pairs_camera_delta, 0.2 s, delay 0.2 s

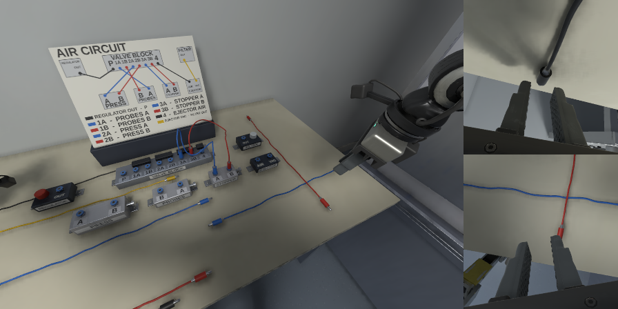R 248 23 377, -19 55 81, 71 -50 50, 24. L -763 170 453, -60 75 27, 49 62 -61, 24. Base. Head 0 45. Camera 475, 0 -71 -71

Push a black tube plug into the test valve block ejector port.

R: position x=+0 y=+0 z=+0 | L: position x=+0 y=+13 z=+11 rotation rx=-0.8 ry=-1.0 rz=+1.0 | base forward=+0 left=+0 turn_left=+0.0
